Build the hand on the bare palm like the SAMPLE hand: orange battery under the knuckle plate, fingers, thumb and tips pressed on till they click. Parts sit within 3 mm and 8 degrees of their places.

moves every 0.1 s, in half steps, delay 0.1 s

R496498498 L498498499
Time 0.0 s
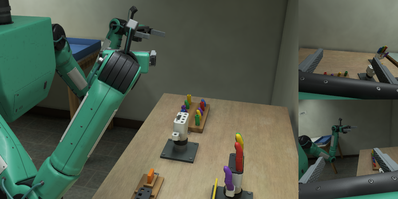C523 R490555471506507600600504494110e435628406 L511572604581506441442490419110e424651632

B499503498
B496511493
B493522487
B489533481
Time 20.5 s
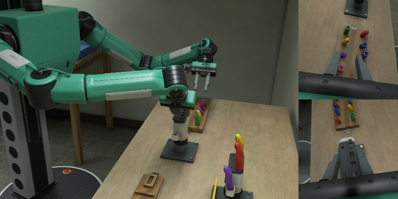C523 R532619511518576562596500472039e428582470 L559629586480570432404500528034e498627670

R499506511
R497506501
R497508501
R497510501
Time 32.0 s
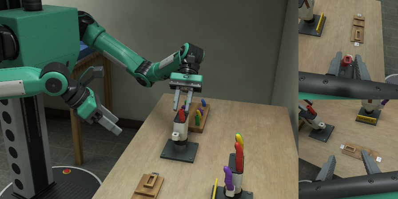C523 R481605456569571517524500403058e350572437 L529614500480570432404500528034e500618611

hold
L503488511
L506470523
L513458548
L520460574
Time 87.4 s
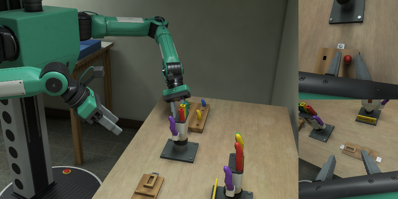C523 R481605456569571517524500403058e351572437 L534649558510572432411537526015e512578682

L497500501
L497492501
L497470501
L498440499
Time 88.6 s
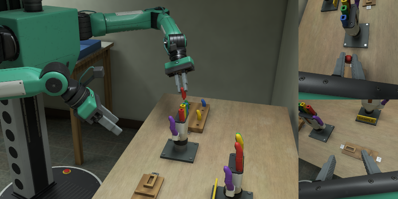C523 R482605456569571517524500403058e351573437 L535611543510572431411537526014e516563671

L496440414
L488456408e513476407
L481476404e509478403
L476492410
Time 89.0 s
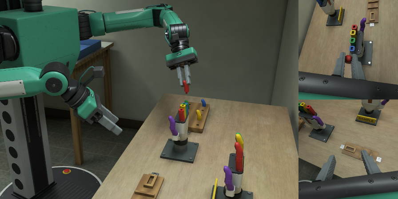C523 R482605456569571517524500403058e351572437 L534600523510572431411537526014e518557651

L478500427
L484500453
L492500480
hold
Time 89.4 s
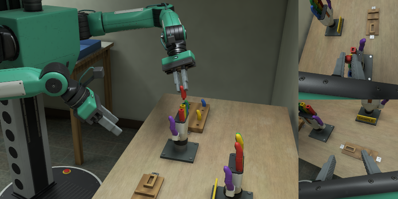C523 R481605456569571517524500403058e351572437 L530600509510572432411537526014e518556640

hold
hold
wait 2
L500496504
hold
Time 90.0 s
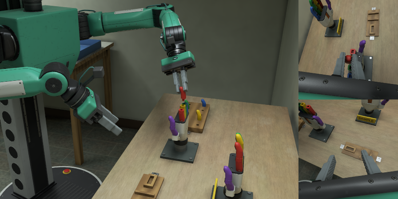C523 R481605456569571517524500403058e350572437 L530600509510572431411538526014e518556640

hold
hold
L494500486
L489502469499500502500
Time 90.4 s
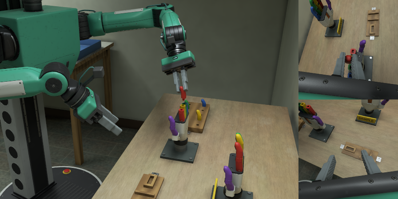C523 R481605456569571517524500403058e350572437 L530600508510572431411537526014e518556639

L489506465501498503500
L490508472
L494512486
L496516495
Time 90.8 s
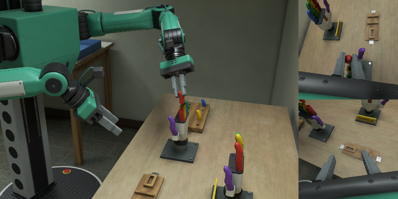C523 R481605456569571517524500403058e351572437 L528603501510573432410536526014e518557632

L499516502
L498512504
L498510504
L498508504
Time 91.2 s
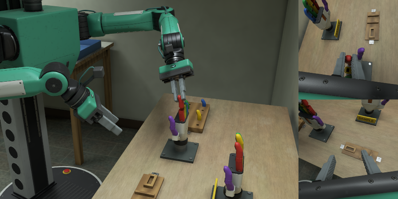C523 R481605456569571517524500403058e350572437 L528606501510572432411537526014e518559632

L498506504
hold
hold
L498510504
L498518504
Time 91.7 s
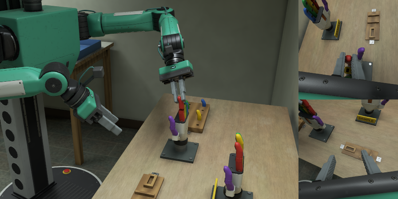C523 R481605456569571517524500403058e350572437 L528607501510572431411537525014e518560632

L498522504
L498526504
L498526504
L500526504
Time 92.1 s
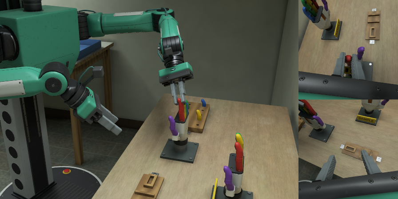C523 R481605456569570517524500403058e351572437 L528608501511571431411538525014e518561632

hold
hold
L498520504
L498514504
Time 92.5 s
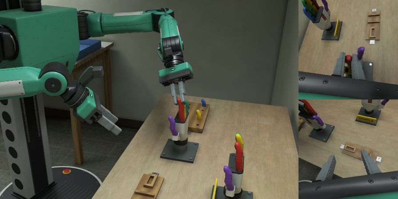C523 R481605456569570517524500403058e351573437 L528608501511571430411538525014e518561633

L498504504
L498496504
L498494504
hold
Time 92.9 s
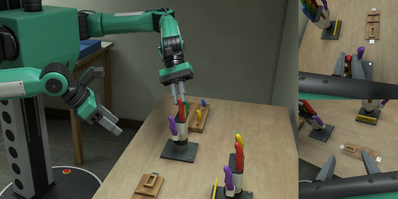C523 R482605456569571517524500403058e351573437 L528608501510572432410536526014e518560632

hold
hold
L498492504500500500519
Le499496497
hold
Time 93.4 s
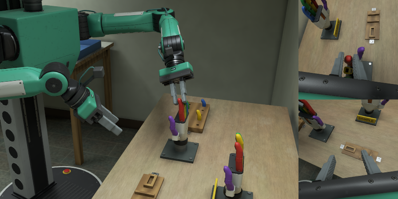C523 R481605456569571517524500403058e350572437 L528607501510572432410536526033e518559632

hold
L499498506
L496484516
L495468531
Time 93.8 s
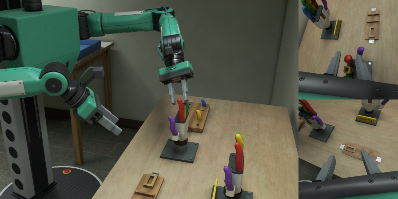C523 R481605456569571517524500403058e350572437 L528606502510573432410536526033e518559633

L498458558
L505460584
L517476600e498494592
L526498604e496506593
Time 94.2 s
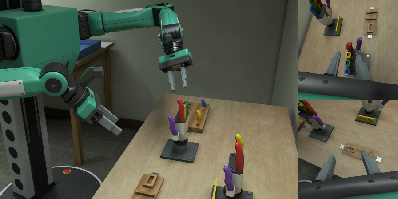C523 R481605456569570517524500403058e350572437 L529599518510572432410537525033e518556649

L532524601e493520589
L532544592
L534562584
L533570579
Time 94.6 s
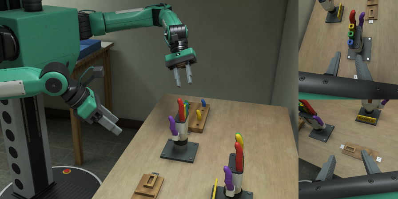C523 R481605456569571517524500403058e350573437 L536607538510572432410536526033e516561668

L534572577500502500500
L532572576
L532572576
L533572574502500501500e483528545
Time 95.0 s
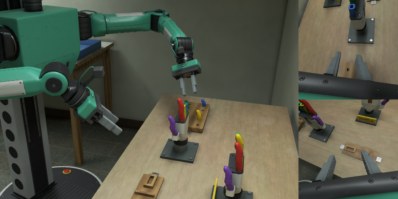C523 R481605456569571517524500403058e351573437 L544623554509572431411537526033e513570681

L535576566
L534580555
L530578532
L526568511
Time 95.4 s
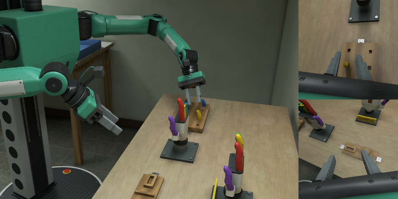C523 R481605456569571517524500403058e351572437 L552642565509573432410536527033e510577686

L518550500
L512532499
L504514500
L500502500
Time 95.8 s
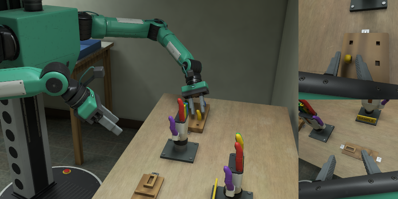C523 R482605456569571517524500403058e351572437 L555648565509573432410536526033e511581684

hold
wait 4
L498498499
hold
hold
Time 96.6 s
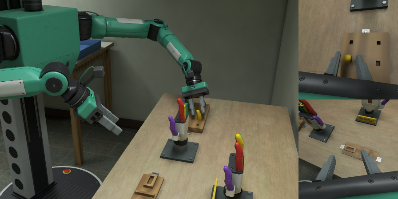C523 R481605456569571517524500403058e351572437 L555648565509573432410536526033e511581683

hold
L497498501500500500466
hold
hold
hold
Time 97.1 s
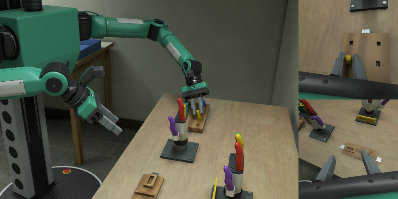C523 R481605456569571517524500403058e351572437 L555648565509573432410536526015e511581683

L499484502
L499462502
L498434499e500474504
L495408497e501460507
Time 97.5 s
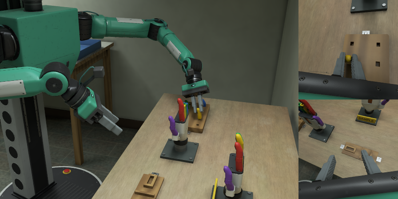C523 R482605456569571517524500403058e351572437 L555641565509573432410536526014e511578684

Re507500499 L488396484e505460496
L481400467e508464484
L472408446e513460466
L462426432e518468453
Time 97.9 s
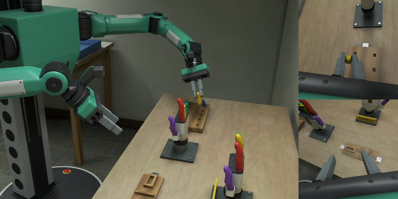C523 R481605456569571517524500403058e350572437 L552622560509573432410536526014e512569682

L456432420e520466441
L456436417e520464433
L454440416498500499500
L454444416
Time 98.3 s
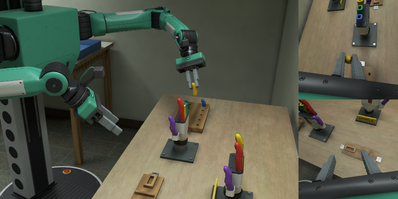C523 R482605456569571517524500403058e351572437 L543608543509573432410536527014e516562669

L456452413
L461468407
L467484412e508482413
L474494430
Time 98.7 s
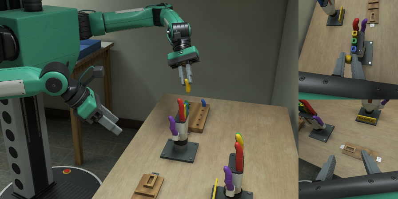C523 R481605456569571517524500403058e351572437 L534600521509573432411536527014e518557651

L484498458
L495500484
hold
L500498504
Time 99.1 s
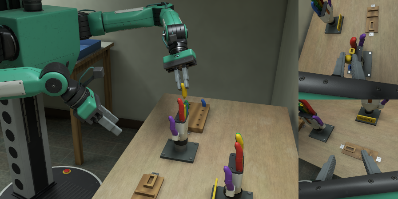C523 R481605456569571517524500403058e350572437 L532600515509573432411536527014e518556646

hold
hold
hold
L500498504
hold
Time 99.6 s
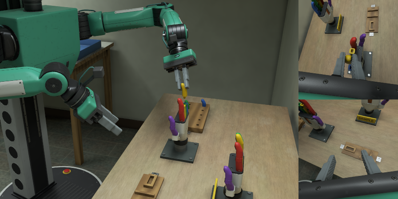C523 R481605456569571517524500403058e350572437 L532600515509573432411536527014e518556646

hold
hold
L492500485500498500500
L489502469499498497500
L488504464
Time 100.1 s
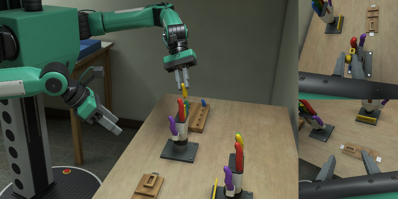C523 R481605456569571517524500403058e350572437 L531600513509573432410536526014e518556642

L489506469499500497500
L493506483
L497506496
L499506502
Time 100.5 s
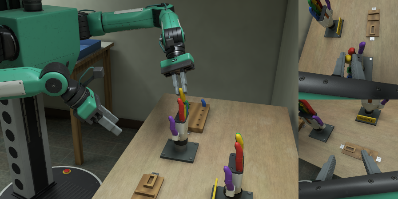C523 R481605456569571517524500403058e350572437 L530602507511572432411538526014e518556638

L498508504
L498510504
L498508504
L498506504
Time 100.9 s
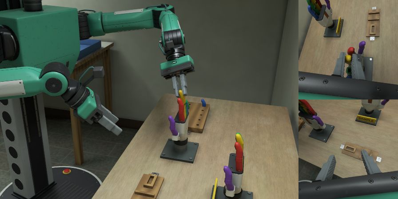C523 R481605456569571517524500403058e350572437 L529604507511572431411538525014e518557638

hold
hold
L498512504
L498520504
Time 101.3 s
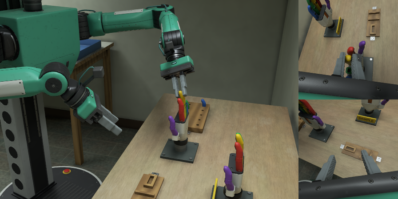C523 R481605456569571517524500403058e350572437 L529604507511572431411538525014e518558638

L498524504
L498528504
L499530502
L499528502
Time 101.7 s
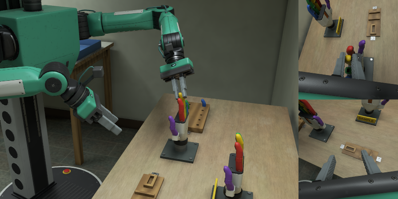C523 R481605456569570517524500403058e351572437 L529606507512571430411539525014e518559638

hold
hold
L499522502
L499514502
L498504504
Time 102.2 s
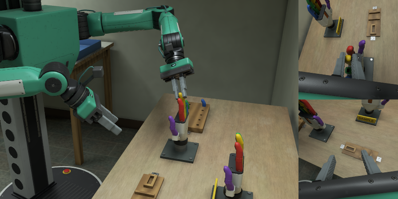C523 R481605456569570517524500403058e351572437 L529606507512571430411539525014e518559638

L498496504
L498494504
hold
hold
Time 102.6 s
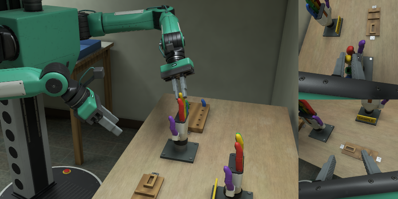C523 R481605456569571517524500403058e350572437 L529606507511572432411538526014e518558638

hold
L498498504
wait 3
L498498504500500500519
hold
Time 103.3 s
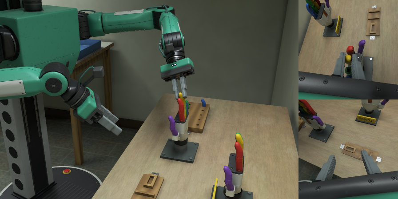C523 R481605456569571517524500403058e350572437 L529606507511572432411538526018e518558638

hold
hold
L500496504
L497482514
L493464530
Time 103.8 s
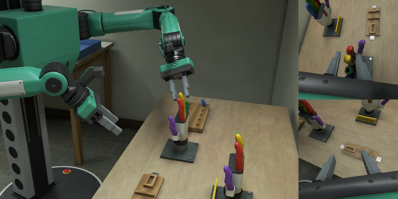C523 R481605456569571517524500403058e350572437 L529605507511572432411538526033e518558639

L498456558
L507458585
L516480602
L520504608
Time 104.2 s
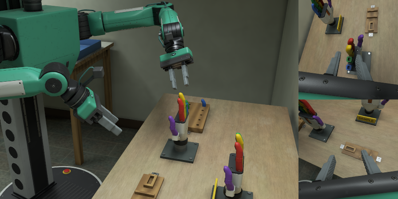C523 R481605456569570517524500403058e350572437 L531597524511572432411538525033e518556655

L519530605e487518593
L513546602
L508554600
L508558600
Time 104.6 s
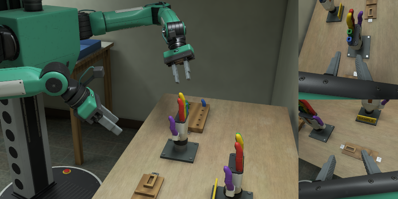C523 R481605456569571517524500403058e350572437 L534604543511572431411538525033e514561676

L509558598
L509556598
L509556598
L509556598e459520569
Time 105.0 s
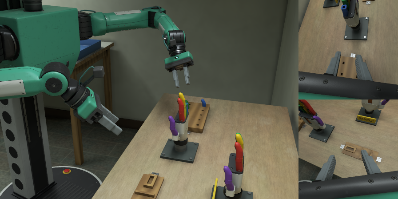C523 R481605456569571517524500403058e351572437 L536617564511572431411538525033e506568694

L508556600501502503500
L509556598
L512562592
L515570583
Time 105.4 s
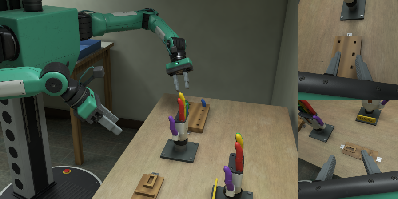C523 R481605456569571517524500403058e351572437 L539629585510572431411537526033e496572709

L521572554
L524572524
L520558504
L514540499
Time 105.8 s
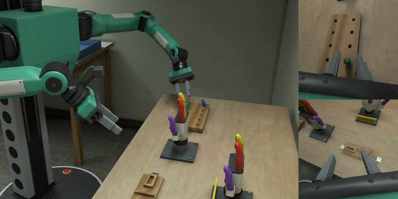C523 R481605456569571517524500403058e351572437 L544645595510572431411537526033e495576710

L505518498
L500504500
Le506494494
hold
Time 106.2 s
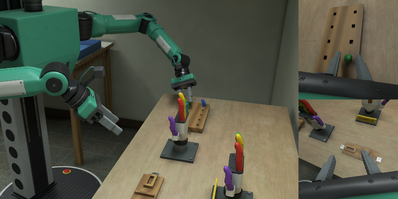C523 R481605456569571517524500403058e351572437 L545649594510572431411537526033e496577708

hold
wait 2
L498498499
hold
L496498498
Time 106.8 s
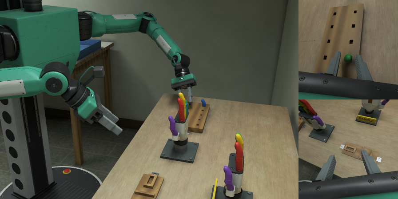C523 R482605456569571517524500403058e351572437 L545649594510572431411537526033e497576708

hold
hold
hold
L500498500500500500466
hold
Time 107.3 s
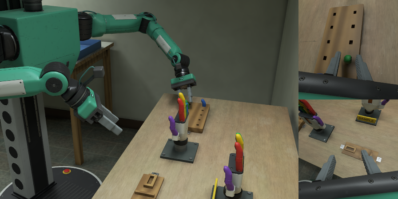C523 R482605456569571517524500403058e351572437 L545649594510572431411537526030e497576708

hold
L497498501
L497490501
L497470501
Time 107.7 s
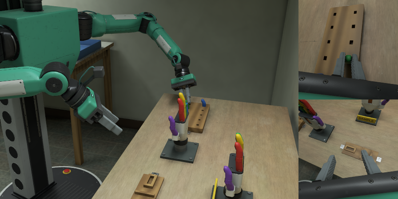C523 R482605456569571517524500403058e351572437 L545648594510572432411537526014e497576708

L497444501
L498420499
L497408489
L494406469
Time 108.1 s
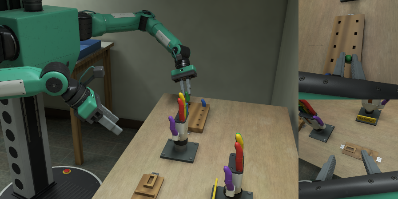C523 R481605456569571517524500403058e351572437 L545633593510572432411537526014e495573710

L492416446
Re503500499 L489434426e539476453
L488448412
L485456406
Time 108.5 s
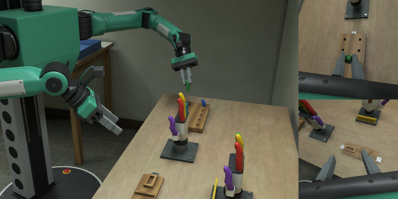C523 R482605456569571517524500403058e351572437 L543617576509573432411536527014e502568702

L485462406
L485462406
L485462406e540478417
L485462406e535474417
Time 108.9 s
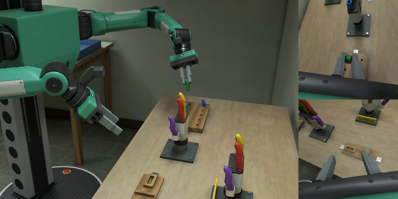C523 R482605456569571517524500403058e351572437 L540610555509573432411536527014e511564685

L485462406e531472412
L485462406
L485466406
L484470407
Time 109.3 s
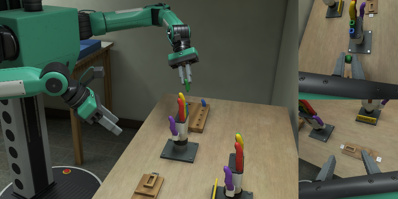C523 R481605456569571517524500403058e351572437 L537603537509573432411536527014e516559667

L482480415
L482492432
L486500454498498499500
hold
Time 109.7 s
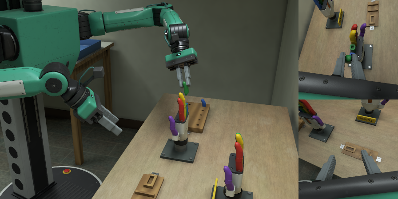C523 R481605456569571517524500403058e350572437 L533601521510572432411537526014e518557652

L498500499
L500498504
L498498504
hold
hold
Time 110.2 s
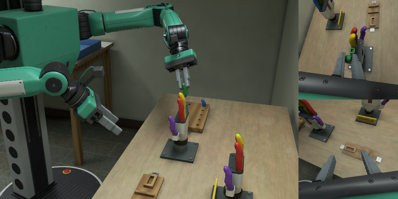C523 R481605456569571517524500403058e350572437 L533602521510572432411537526014e518557652

L500498504
hold
hold
hold
L494500486
